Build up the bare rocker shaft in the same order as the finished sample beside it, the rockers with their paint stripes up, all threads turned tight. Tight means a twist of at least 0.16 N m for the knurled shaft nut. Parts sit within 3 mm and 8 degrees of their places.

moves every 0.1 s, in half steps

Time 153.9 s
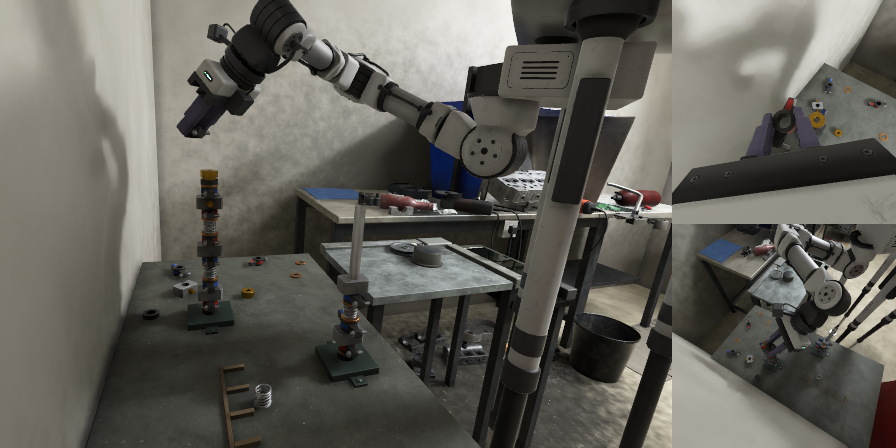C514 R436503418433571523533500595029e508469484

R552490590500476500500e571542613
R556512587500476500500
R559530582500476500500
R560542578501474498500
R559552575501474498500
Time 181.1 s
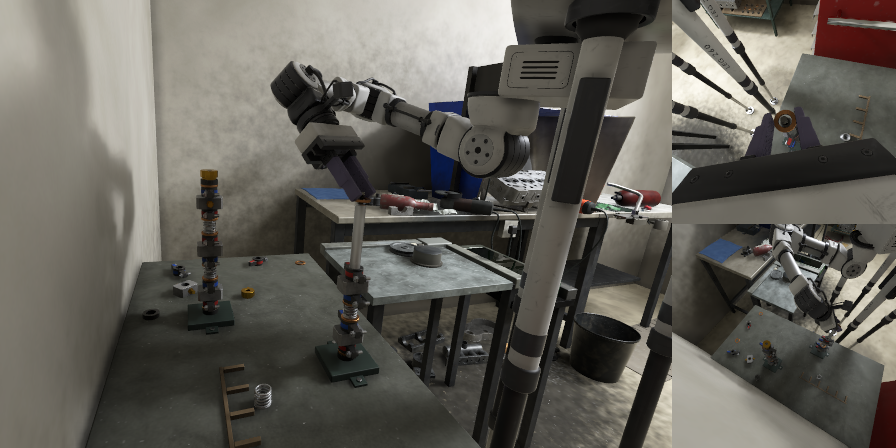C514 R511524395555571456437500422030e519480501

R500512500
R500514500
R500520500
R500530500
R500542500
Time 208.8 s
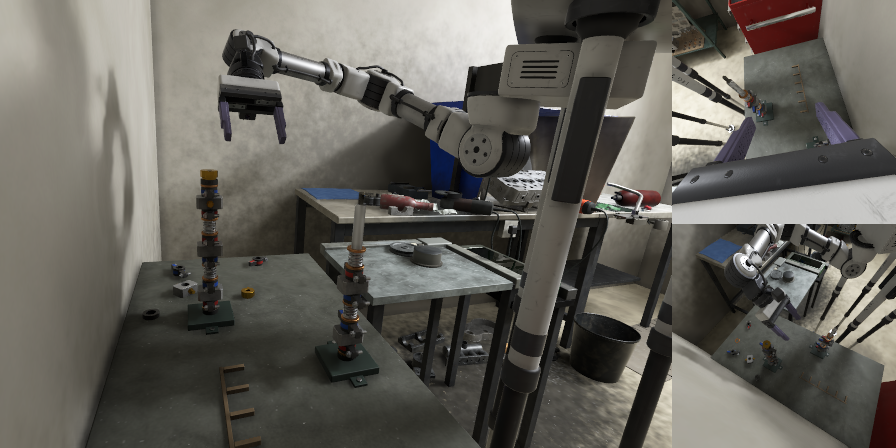C514 R462505419524571434406500466085e525473504

R467486541500538500500
R471490543500538500500
R474494545500538500500
R476500546500536500500
R477506547500536500500e540508527
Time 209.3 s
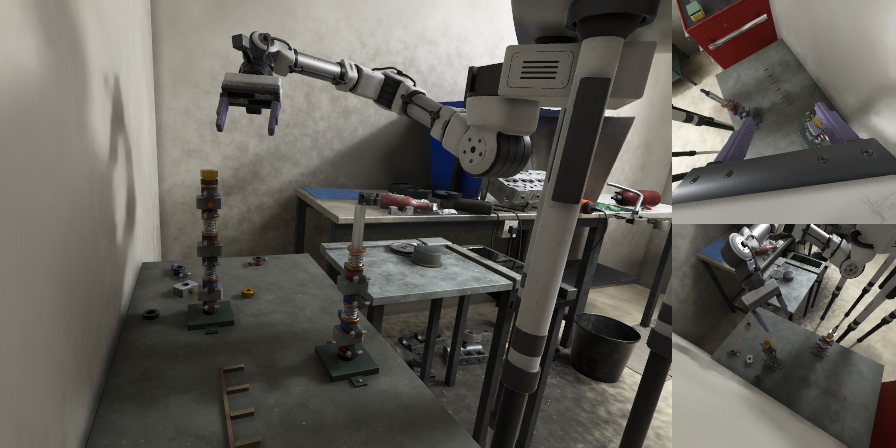C514 R455502431500571430400500500085e536471510

R479508548500538500500e541514528
R484512549500538500500
R487516546502538501500
R488520545502538501500
R490522546500538500500e548500518
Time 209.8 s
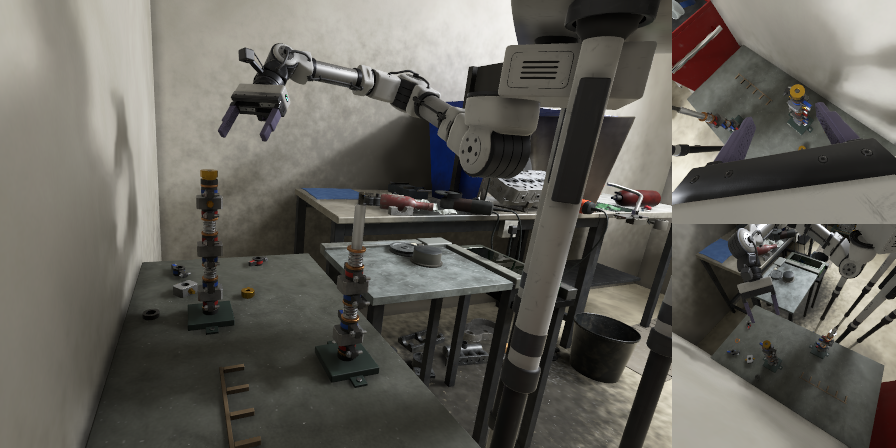C514 R451506444475571435406499535085e548471516

R494518536500528500500e534512517
R498510518500514500500
hold
R500500500500500500500
hold
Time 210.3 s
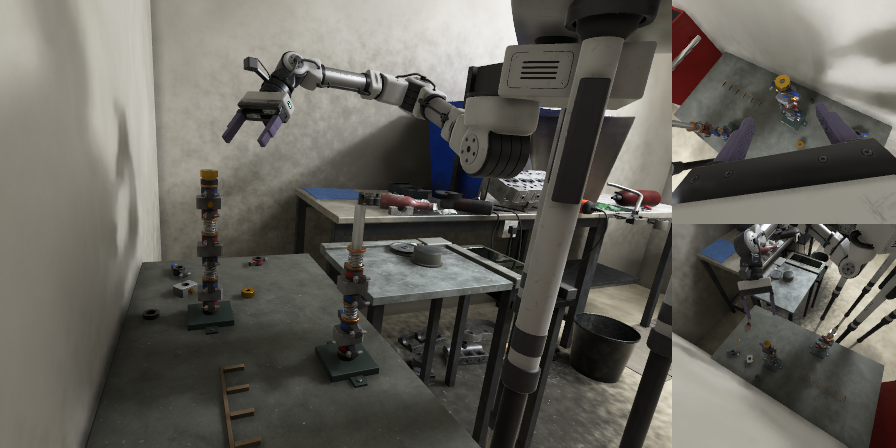C514 R450509448467571438412499547085e553472518

R498506511500508500500
R497518527500522500500
R497528538500534500500e539504513
R498532541500538500500e543498510
R498534541500538500500e541492507
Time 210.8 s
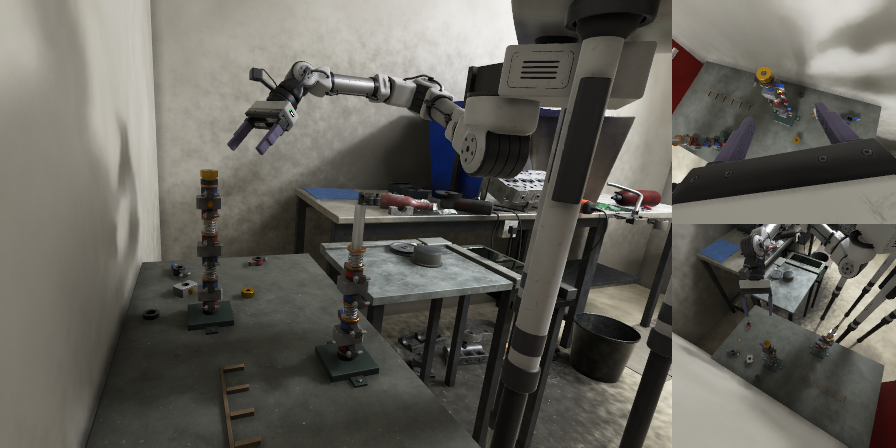C514 R450514456454571447424500565085e560472520

R498536541500538500500e536496506
R501536540500538500500e532502506
R502538539500538500500e530500505
R503538537502536501500e524500503
R503538537502536501500e519500503
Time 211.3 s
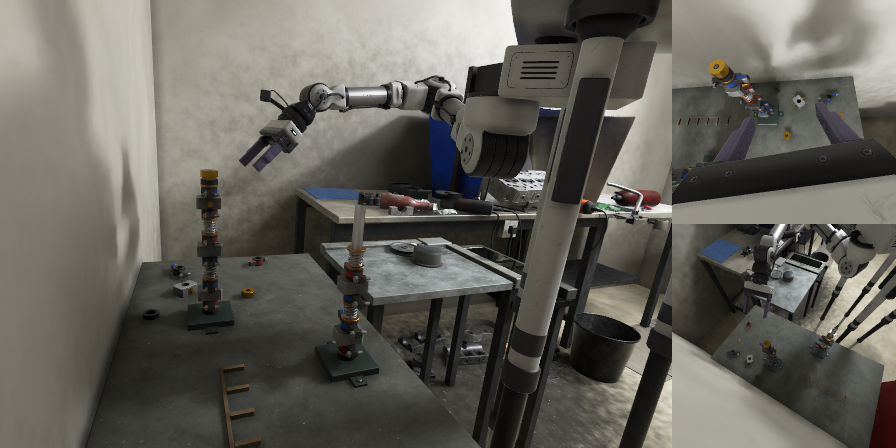C514 R450524466438571466451499587085e568471521

R504542538500538500500e516508505
R504544538500538500500e511522509
R504544538500538500500e505528510
R504546538500540500500e500524507
R504546538500540500500
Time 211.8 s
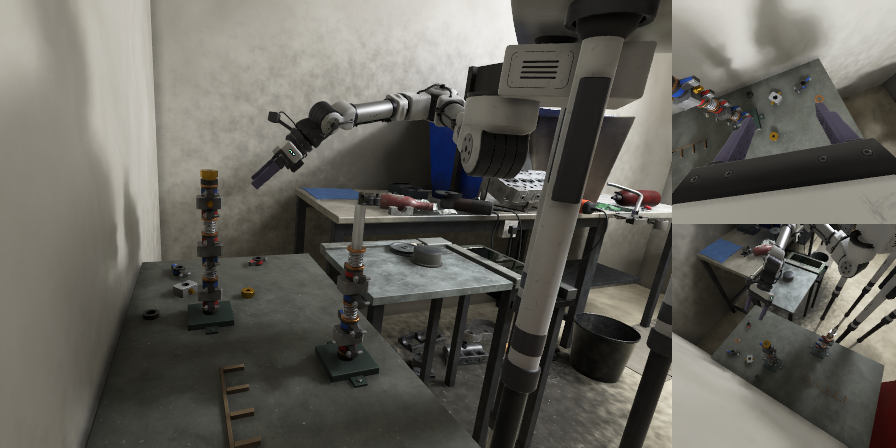C514 R452536477430571490484499599085e571477523

R505548536500538500500
R507550538500538500500
R507554538500538500500
R507556538500538500500
R507558538500538500500
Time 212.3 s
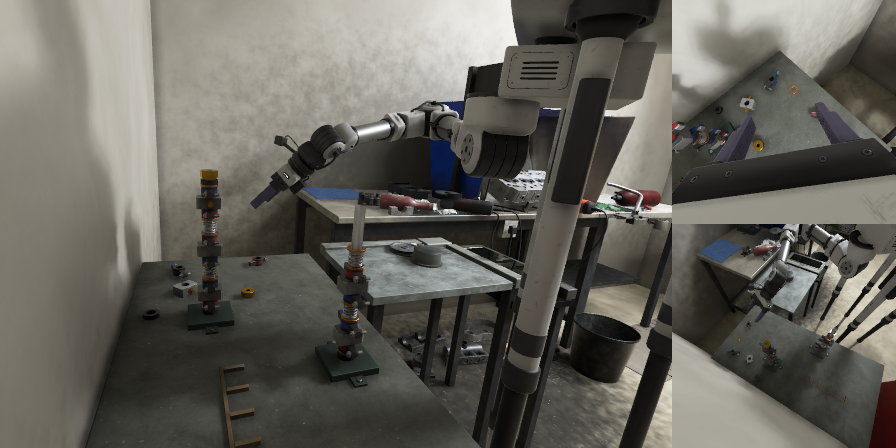C514 R453549487431571514519499598085e568489526

R508562540500538500500
R508568540500538500500e474546500
R508574540500536500500e472538496
R507578542501534498500e473544497
R506582544501526498500
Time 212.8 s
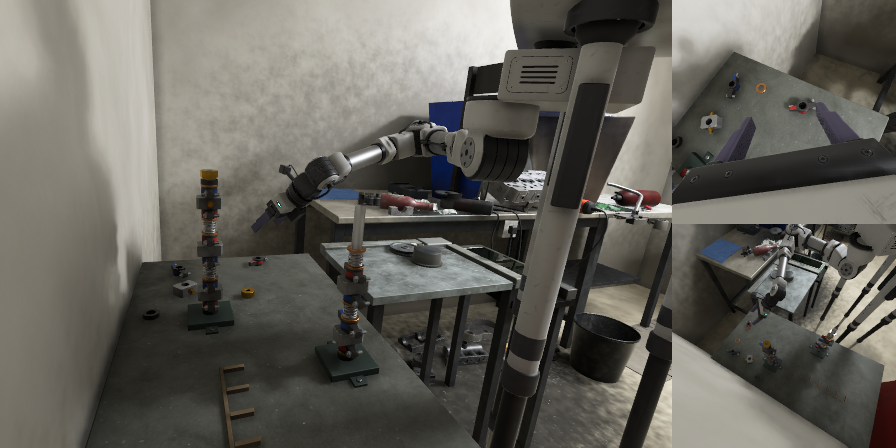C514 R456569498439571536551499586085e562502526

R503580537e497548498
R500576531500504500500e504546498
R494560525e501532498
R494548517
R493536512
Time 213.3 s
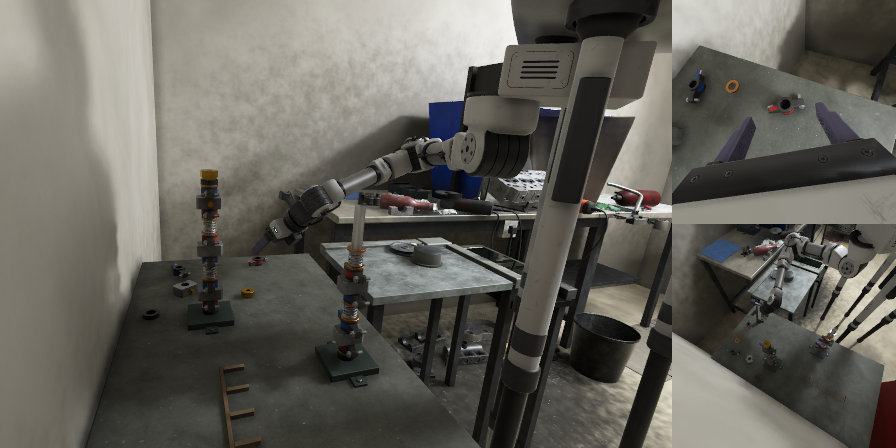C514 R455587506442571540556499583085e561513525

R493522507
hold
hold
hold
hold
hold
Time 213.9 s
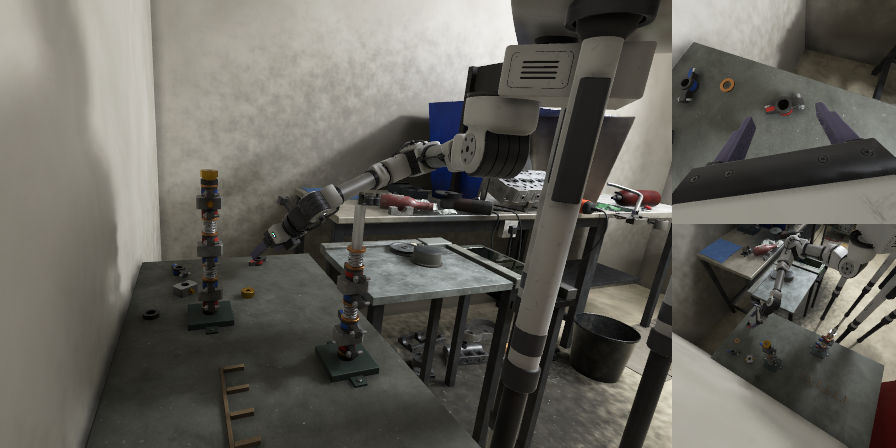C514 R454589507442571540556499583085e561515525

R491510506500496500500
R481522512500494500500
R474530515499494502500
R473532516
R479526515500498500500
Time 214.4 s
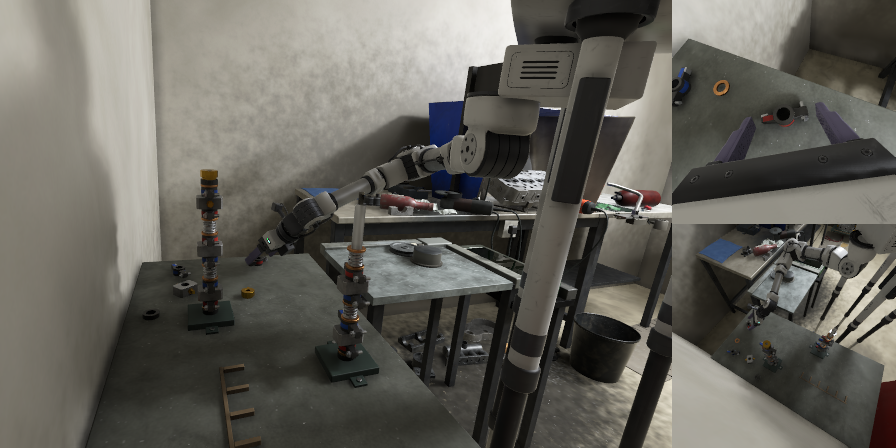C514 R449596510440570538553500585085e559518524

R485518509e484506495
R491508506e488498497
R496504502
hold
hold
R498500499500500500460
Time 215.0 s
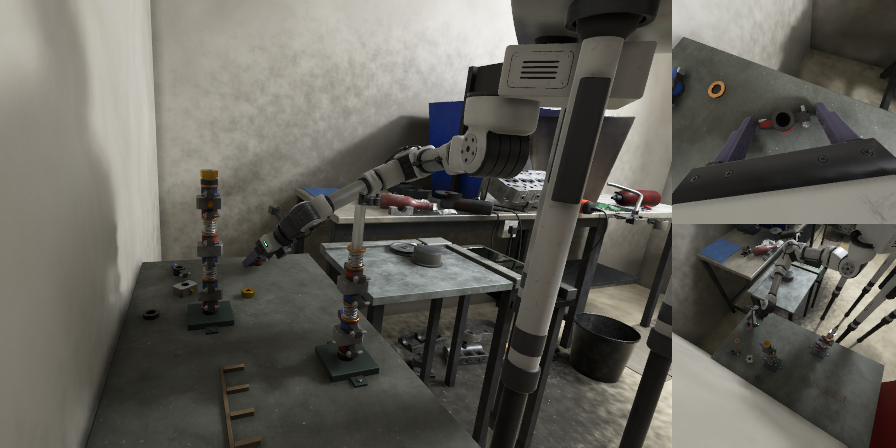C514 R447598511440570538552499585085e557519523

R498500499500500500460
R500500500500500500460
R500500500500500500460
R500500500500500500460
R500500500500500500490
R500500500500500500490
R500500500500500500490
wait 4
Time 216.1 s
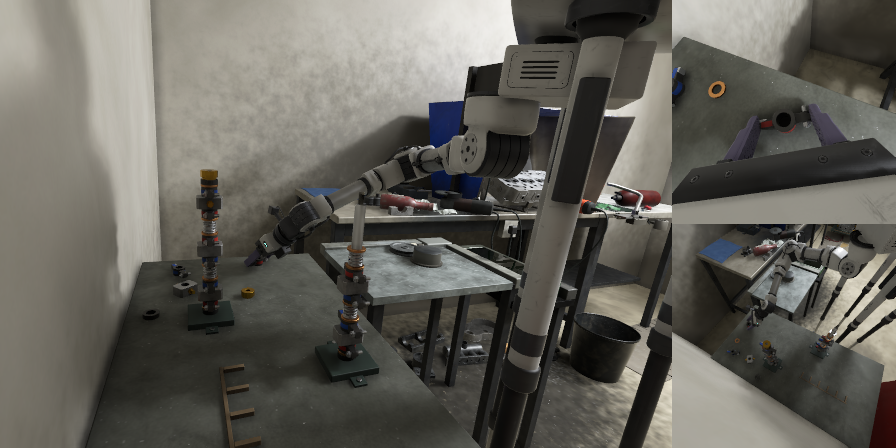C514 R447598511440570538552499585067e557519523

R500472500
R500442500
R494416499e502442508
R486404496500498500500e492428505
R474398493500490500500
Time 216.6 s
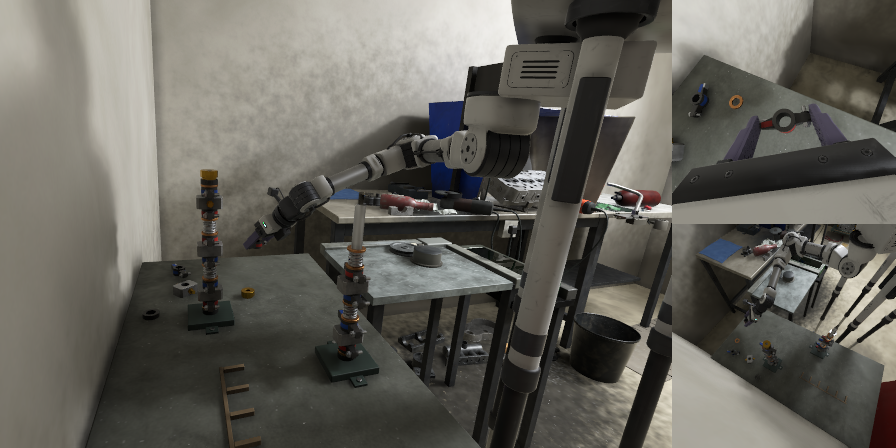C514 R446582511440570537552500585067e557508525

R466400490500480500500
R460406484500470500500
R458414483502466501500e495426492
R458422483500464500500e493426489
R461428483500462500500e492430486
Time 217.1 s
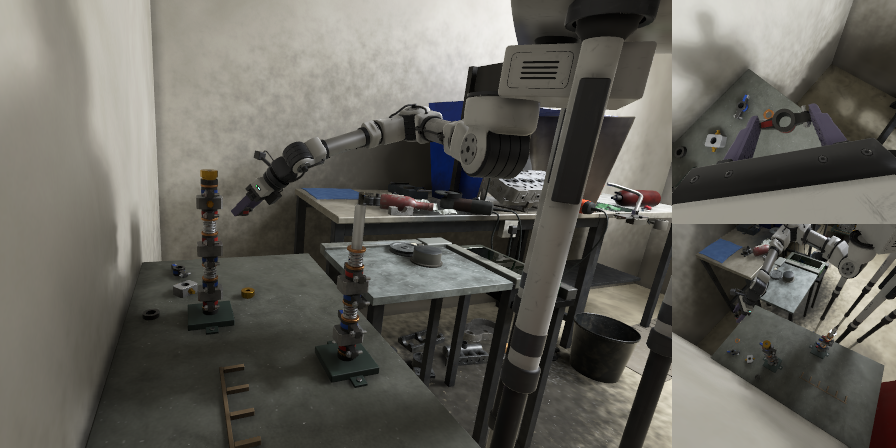C514 R436558507432571521528499596067e556488523

R464430482500462500500e493434484
R467432481500462500500e492444483
R468436480499462502500
R467438477499462502500
R470440476500462500500
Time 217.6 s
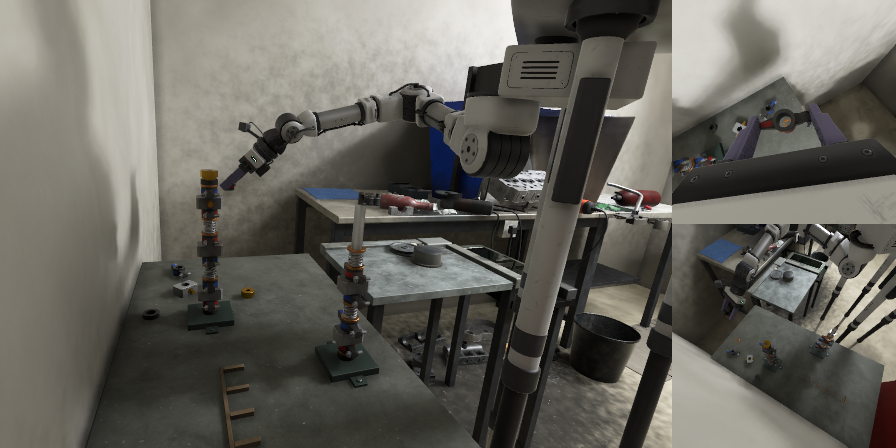C514 R426540502429571496493499600067e553477520

R473440476500462500500
R477444473500462500500
R479446473500462500500
R481446469502462501500
R486446470502462501500
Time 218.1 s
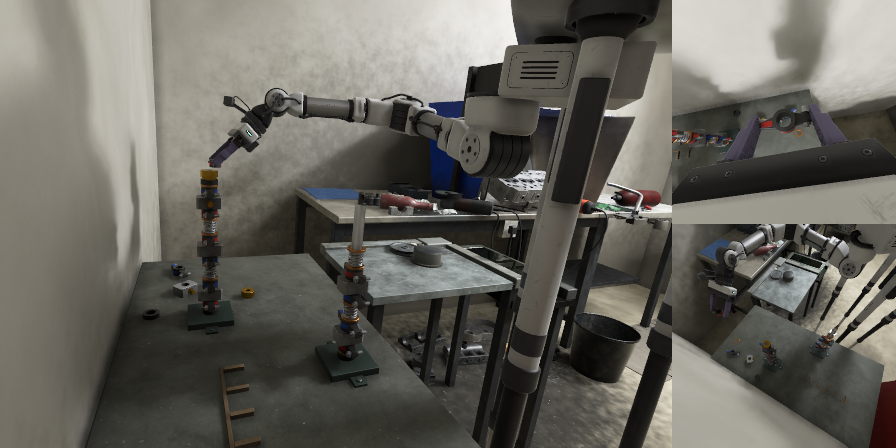C514 R420525495436571472459499591067e547486520

R490448468500462500500
R494450465500462500500
R497452463499464502500
R501452461500464500500
R508456460500462500500
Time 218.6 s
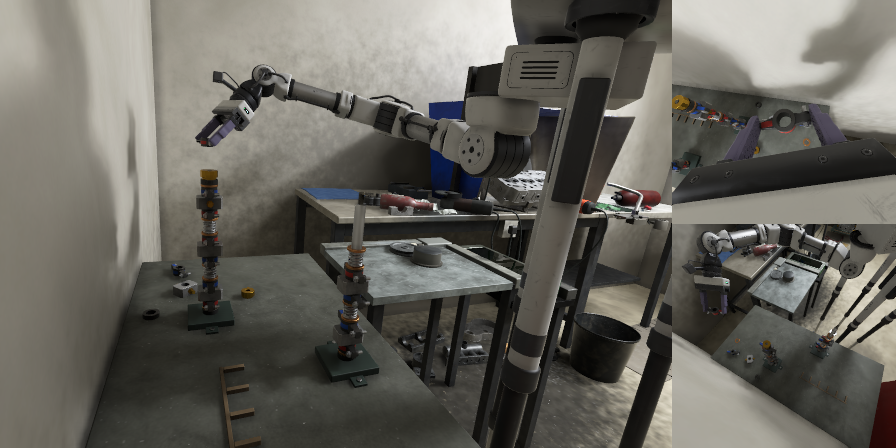C514 R418511485449571451430499572067e536488516

R512460458500462500500
R519464458500464500500
R525466457500462500500
R529472457500462500500
R531476458500464500500
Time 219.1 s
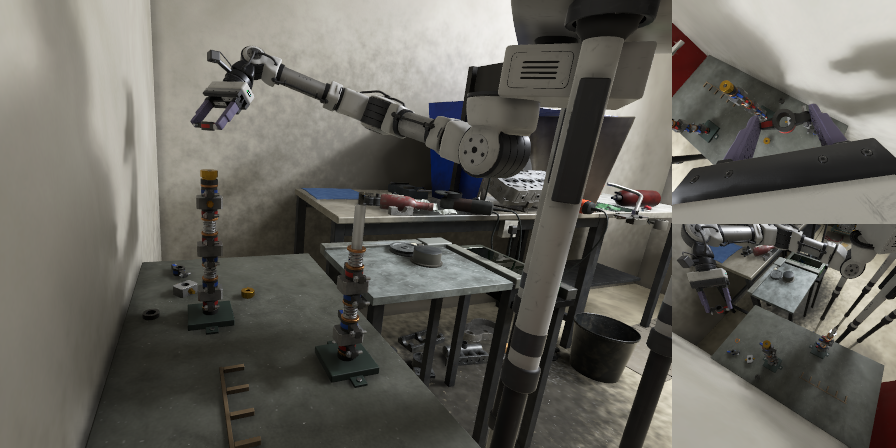C514 R424502474469571437410499543067e528487510

R534478460500464500500
R539482461500462500500
R542486460501462498500
R542488463501462498500
R542490463498462499500
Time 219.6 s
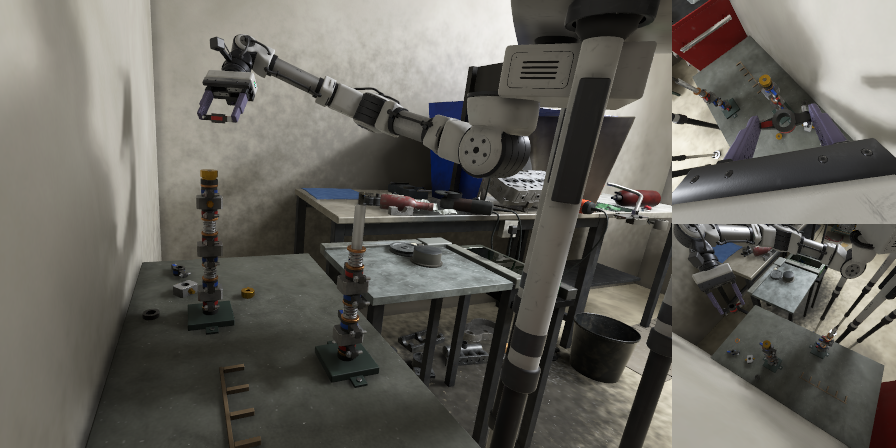C514 R434497463493572431400500510067e523486506

R540494466498466499500
R527496479500478500500
hold
hold
hold
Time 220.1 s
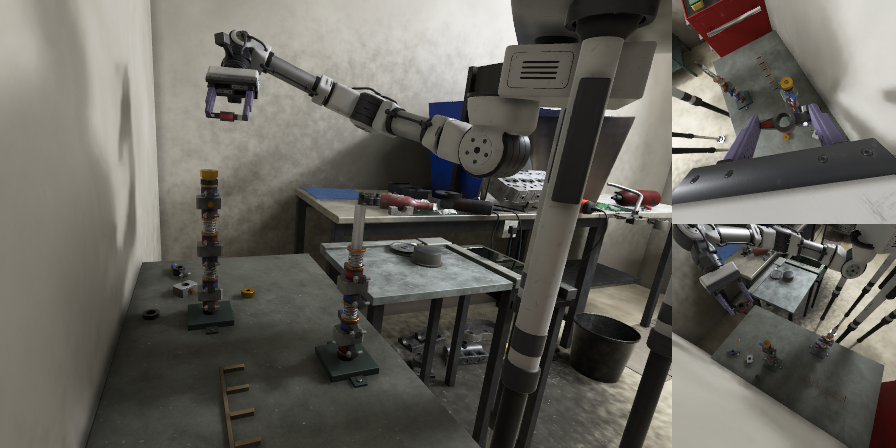C514 R439496458505571430400500493067e521486505

R518498486500484500500
R540498471500468500500
R548498464500462500500
R547500466501462498500
R549500467501462498500e490492489
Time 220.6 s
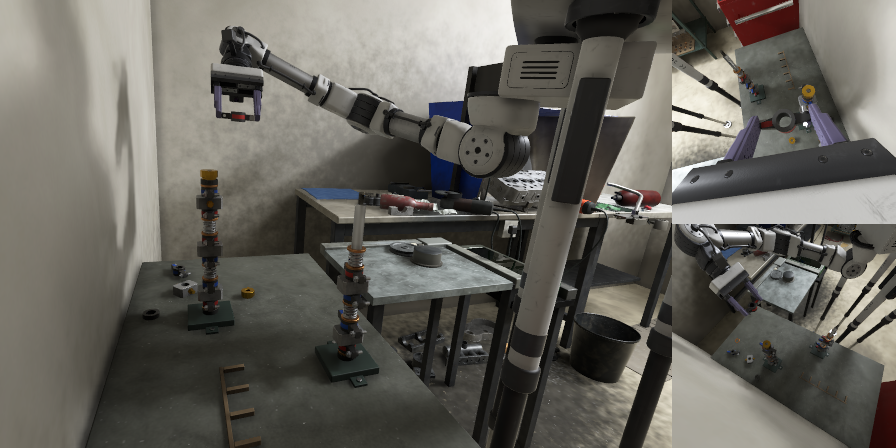C514 R448496451522571434405500468067e518487503

R549500467500464500500e495478492
R549502467498464499500e500474493
R550504470498462499500e501472491
R550504470500462500500e496482491
R551506468500462500500e495482490
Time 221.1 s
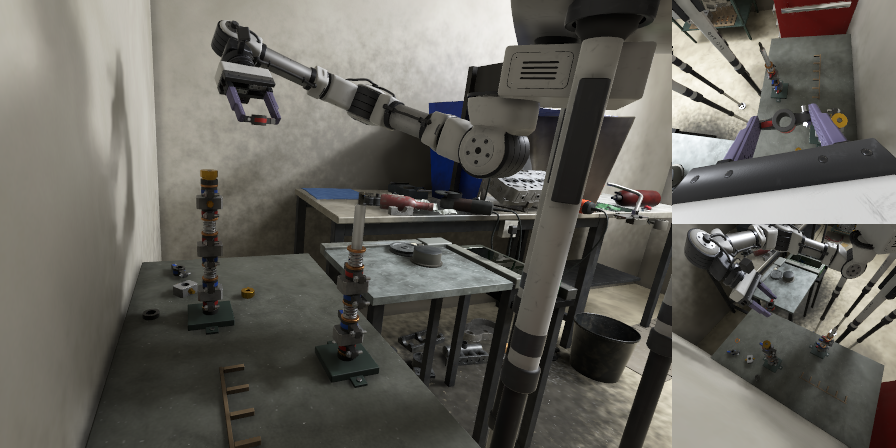C514 R462497442544571445422500438067e518482501

R551506468500462500500e497480489
R551508468501464498500e493488489
R552508469501464498500e490498489
R552510469500462500500e490496489
R553510467500462500500e492486486
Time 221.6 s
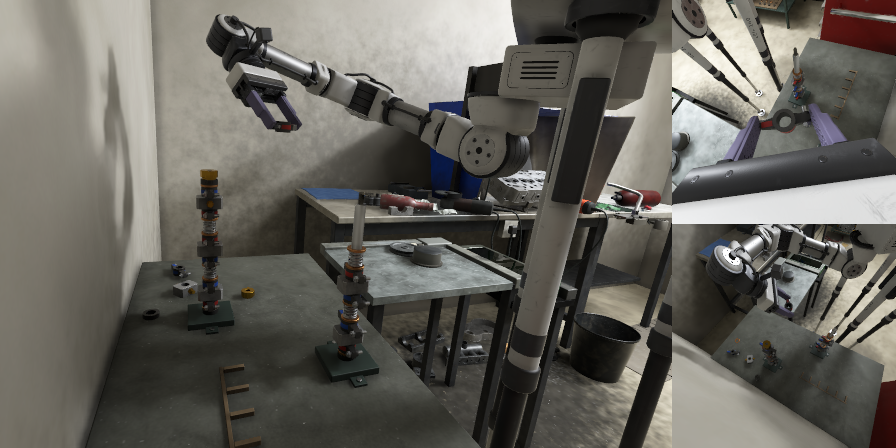C514 R475500433560571464448500415067e516479498

R555510466500462500500e493480484
R555512466498464499500e493482484
R555514466498464499500e490486482
R557516465501464498500e487492480
R558516463501462498500e482496477
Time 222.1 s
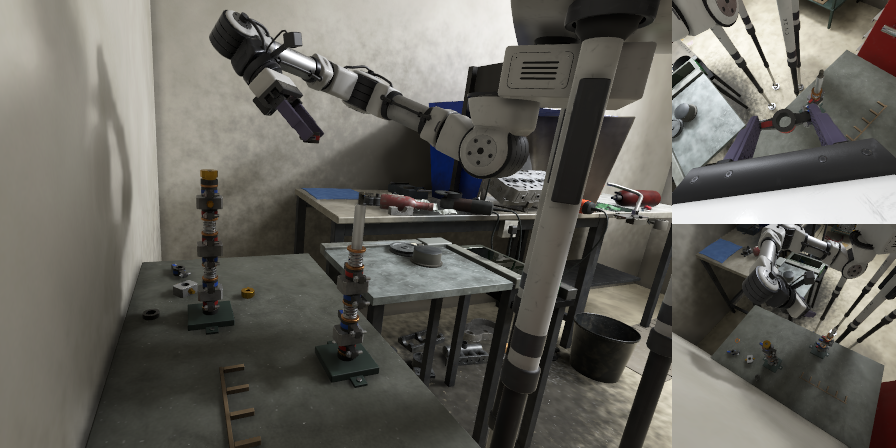C514 R490503424569571486480501402067e513475494

R558518461500462500500
R559520459500464500500
R561522456500464500500e472508466
R560522453500464500500e470504458
R558524453500466500500e469504455
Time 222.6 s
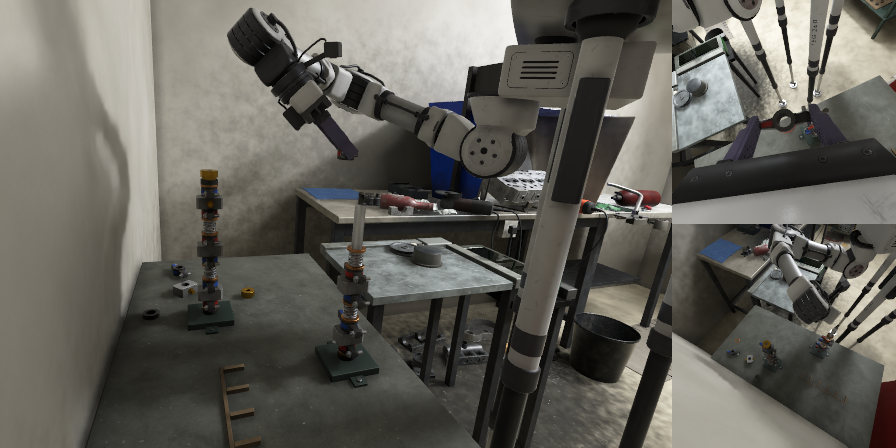C514 R506509412570571512515501401067e506476485

R552524455498470499500e470504450
R543522458498476499500
R535520463500482500500
R527518468500490500500
R518512476500496500500
